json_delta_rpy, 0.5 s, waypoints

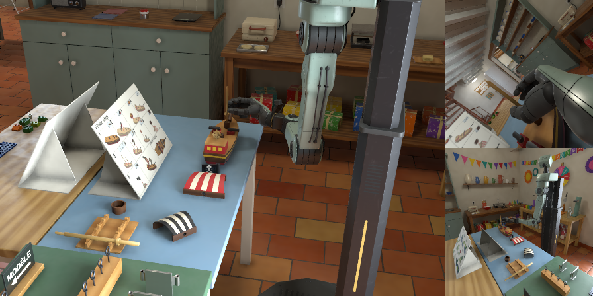R 465 -412 149, 93 36 -1, 36 -93 7, 26, tips 20 33 148, 31 79 150, 8 79 149, -13 49 79. Base. Camera -81 1479 963, 26 -85 -45, -95 -30 1

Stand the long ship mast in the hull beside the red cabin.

{"arm": {"position": {"x": -38.1, "y": 57.5, "z": 29.8}, "rotation": {"roll": 1.4, "pitch": -0.3, "yaw": 10.9}, "thumb": {"thumb_x": 0.1, "thumb_y": -0.1, "thumb_z": 0.0}, "index": {"index_x": -0.9, "index_y": 0.3, "index_z": -0.1}, "middle": {"middle_x": -0.7, "middle_y": -0.3, "middle_z": -0.1}, "ring": {"ring_x": -0.3, "ring_y": 0.0, "ring_z": -0.1}}}
